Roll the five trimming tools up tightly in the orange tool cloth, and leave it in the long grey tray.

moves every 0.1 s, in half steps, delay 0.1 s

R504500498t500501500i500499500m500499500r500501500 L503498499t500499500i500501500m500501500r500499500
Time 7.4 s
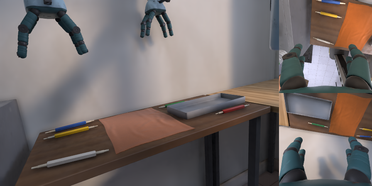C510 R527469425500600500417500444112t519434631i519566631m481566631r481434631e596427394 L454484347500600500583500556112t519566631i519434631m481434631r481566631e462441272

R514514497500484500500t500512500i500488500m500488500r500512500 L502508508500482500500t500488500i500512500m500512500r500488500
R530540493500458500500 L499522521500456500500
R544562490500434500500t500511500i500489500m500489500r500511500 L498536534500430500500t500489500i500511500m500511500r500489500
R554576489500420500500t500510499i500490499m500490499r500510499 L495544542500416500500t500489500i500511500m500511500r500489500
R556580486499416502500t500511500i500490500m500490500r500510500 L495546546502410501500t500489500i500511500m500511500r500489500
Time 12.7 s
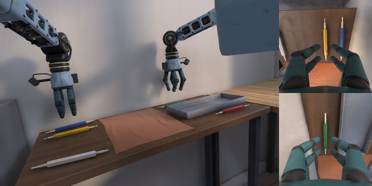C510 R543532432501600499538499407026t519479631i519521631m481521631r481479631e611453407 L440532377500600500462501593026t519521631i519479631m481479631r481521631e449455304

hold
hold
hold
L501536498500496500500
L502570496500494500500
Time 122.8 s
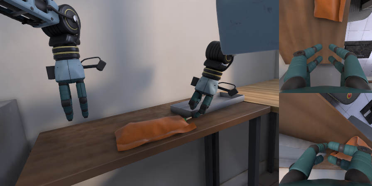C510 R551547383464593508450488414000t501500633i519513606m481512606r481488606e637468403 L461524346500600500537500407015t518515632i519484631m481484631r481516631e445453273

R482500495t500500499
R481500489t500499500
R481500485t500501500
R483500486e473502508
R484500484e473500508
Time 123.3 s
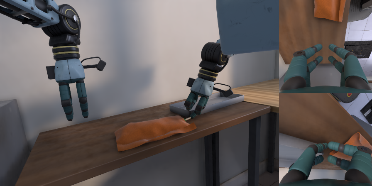C510 R547548383464593508450488414000t501500632i519513606m481512606r481488606e633469404 L461524346500600500537500407015t518515632i519484631m481484631r481516631e445453273

R484500484
R485500485t500499500
hold
hold
hold
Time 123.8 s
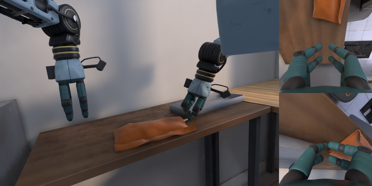C510 R544548381464593508450488414000t501500633i519513606m481512606r481488606e629469405 L461524346500600500537500407015t518515632i519484631m481484631r481516631e445453273

hold
R494500494t501501499
R489500492
R485500490
R484498491t500501499
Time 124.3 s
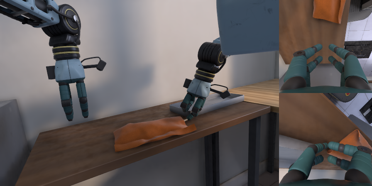C510 R543548380464593508450488414000t502500632i519513606m481512606r481488606e628470405 L461524346500600500537500407015t518515632i519484631m481484631r481516631e445453273

R484498491t500502499
R484498491
R483500489
R483500489
Rt500501500
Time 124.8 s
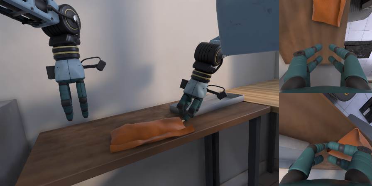C510 R540548378464593508450488414000t502502631i519513606m481512606r481488606e624471406 L461524346500600500537500407015t518515632i519484631m481484631r481516631e445453273

R494498494
Rt499501500
hold
Rt499500501
Rt499498501
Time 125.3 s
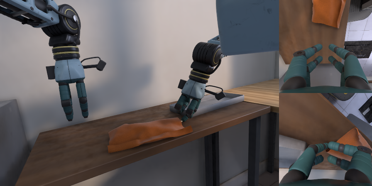C510 R538548377464593508450488414000t501502631i519513606m481512606r481488606e622471406 L461524346500600500537500407015t518515632i519484631m481484631r481516631e445453273

hold
hold
Rt500499500
hold
hold
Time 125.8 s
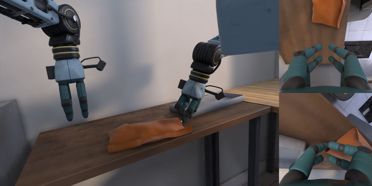C510 R538548377464593508450488414000t501500633i519513606m481512606r481488606e622471406 L461524346500600500537500407015t518515632i519484631m481484631r481516631e445453273

hold
hold
hold
hold
hold
